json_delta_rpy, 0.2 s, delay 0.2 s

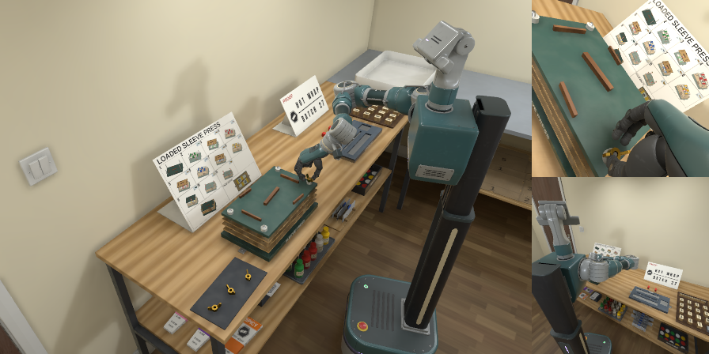R 429 14 148, 0 0 -100, 99 16 0, 20, tips 16 30 123, 23 65 124, 6 65 123, -10 40 65, -21 40 58. Base. Camera 276 1188 1062, 21 -76 -61, -97 -26 0

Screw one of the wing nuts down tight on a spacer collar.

{"arm": {"position": {"x": -0.2, "y": 0.5, "z": -0.4}, "rotation": {"roll": 0.0, "pitch": 0.1, "yaw": -11.1}, "grip": 0.08, "thumb": {"thumb_x": 1.6, "thumb_y": 18.4, "thumb_z": -4.1}, "index": {"index_x": -1.6, "index_y": -3.7, "index_z": -2.1}, "middle": {"middle_x": -0.3, "middle_y": -5.6, "middle_z": -3.1}, "ring": {"ring_x": 0.0, "ring_y": 0.8, "ring_z": -1.9}, "little": {"little_x": -0.1, "little_y": 0.7, "little_z": -1.0}}}
